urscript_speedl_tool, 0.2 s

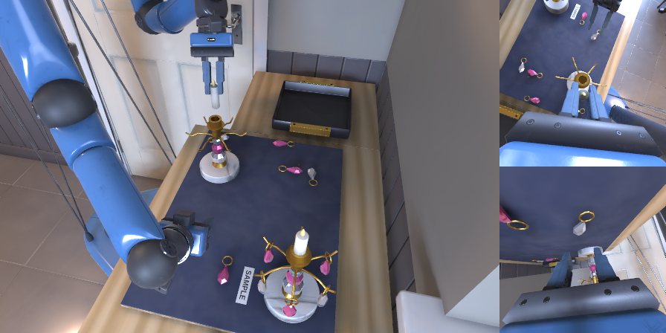R -115 593 423, 15 62 77, -98 0 20, 42. L -86 419 679, 0 87 -50, -100 0 0, 18. Base. Camera 668, 0 71 71, 100 0 0

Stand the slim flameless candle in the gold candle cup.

speedl(in_tool([0.000, 0.000, 0.000, 0.00, 0.00, 0.00]), a=5) # right
rq_move(142) # right
speedl(in_tool([0.055, 0.005, 0.036, 0.00, 0.00, 0.00]), a=5) # left
rq_move(255) # left
set_base([0.000, 0.000, 0.00])
